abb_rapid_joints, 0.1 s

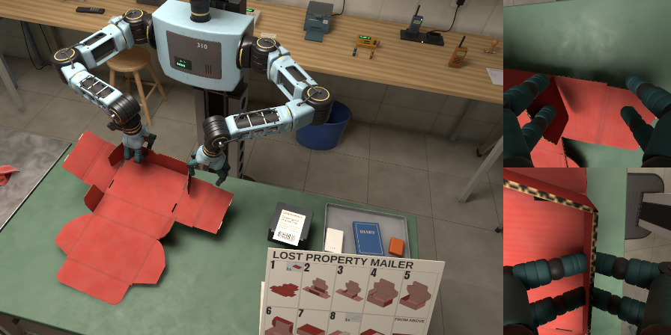R joints 82 27 -85 98 92 -95 -109, 423 -56 964, -16 0 -99, -99 0 16, 0, tips 19 -5 107, 19 7 108, -19 6 108, -19 -6 108. L joints 86 56 -88 108 101 -84 -36, 431 176 976, -12 -22 -97, -6 97 -22, 72, tips 19 44 131, 19 -44 131, -19 -41 131, -19 44 131. Torso joints 717. Base. Camera 1155 529 1882, -65 -19 -74, -33 94 5
T_ROB_R: MoveAbsJ [82.4,26.8,-85.0,97.5,92.0,-95.2,-109.1], vmax, fine, tool0;
T_ROB_R: g_MoveTo 0.0;
T_ROB_R: Set_thumb [18.6,-5.2,107.3];
T_ROB_R: Set_index [18.6,7.2,107.9];
T_ROB_R: Set_middle [-18.6,6.2,107.8];
T_ROB_R: Set_ring [-18.6,-6.5,107.8];
T_ROB_L: MoveAbsJ [86.4,55.9,-88.3,108.2,101.1,-83.7,-35.8], vmax, fine, tool0;
T_ROB_L: g_MoveTo 72.1;
T_ROB_L: Set_thumb [18.5,44.4,130.8];
T_ROB_L: Set_index [18.6,-44.0,130.9];
T_ROB_L: Set_middle [-18.6,-41.1,130.9];
T_ROB_L: Set_ring [-18.6,44.3,130.7];
Set_torso [716.9];
Set_base [0.0,0.0,0.0];

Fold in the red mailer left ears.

T_ROB_R: MoveAbsJ [82.4,26.8,-84.9,97.5,92.1,-95.1,-109.5], vmax, fine, tool0;
T_ROB_R: Set_thumb [18.6,3.6,100.9];
T_ROB_R: Set_index [18.6,-8.8,92.1];
T_ROB_R: Set_middle [-18.6,-8.6,92.6];
T_ROB_R: Set_ring [-18.6,7.9,96.0];
T_ROB_L: MoveAbsJ [87.5,50.4,-89.5,107.4,100.8,-82.2,-31.3], vmax, fine, tool0;
T_ROB_L: g_MoveTo 72.3;
T_ROB_L: Set_thumb [18.5,43.8,130.6];
T_ROB_L: Set_index [18.6,-44.4,130.7];
T_ROB_L: Set_middle [-18.6,-45.4,130.9];
T_ROB_L: Set_ring [-18.6,44.2,130.8];
